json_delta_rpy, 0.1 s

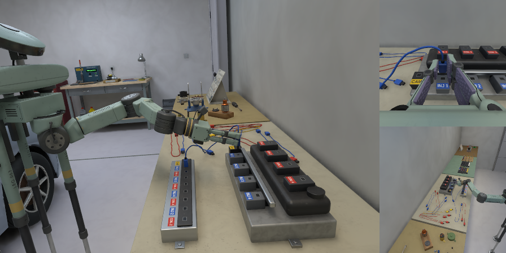R 957 69 147, 91 27 -30, 29 -96 0, 18. Base. Camera 1068 -760 447, -29 91 -29, 96 28 -8

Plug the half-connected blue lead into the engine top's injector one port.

{"arm": {"position": {"x": 1.3, "y": -0.7, "z": -4.2}, "rotation": {"roll": 0.1, "pitch": -0.5, "yaw": -0.5}, "grip": 0.00}}
